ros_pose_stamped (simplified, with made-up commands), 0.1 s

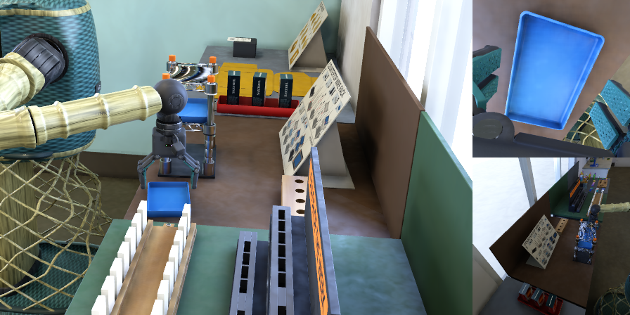R 513 -524 60, 0 0 -100, -99 -16 0, 112. Base. Camera 746 -2013 753, -4 93 -38, 100 6 5
pose: {position: {x: 0.5135, y: -0.5235, z: 0.0602}, orientation: {x: 0.763, y: -0.646, z: 0.001, w: 0.000}}
gripper: {position: 0.1120}
base: {forward: 0.0000, left: 0.0000, turn_left: 0.000}

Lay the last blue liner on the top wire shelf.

pose: {position: {x: 0.5107, y: -0.5051, z: 0.0407}, orientation: {x: 0.764, y: -0.645, z: 0.002, w: 0.000}}
base: {forward: 0.0001, left: 0.0000, turn_left: 0.000}
